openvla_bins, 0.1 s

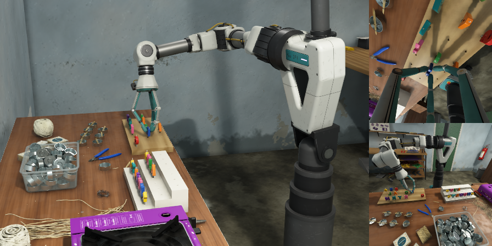R -132 22 1816, 6 100 -2, 97 -5 24, 16, tips 0 -14 200, 12 7 199, -13 7 199. Base. Camera 647, 0 -95 -31

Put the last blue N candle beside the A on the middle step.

128 128 128 128 128 128 12 128 127 128 127 127 128 129 128 128 128 128 128
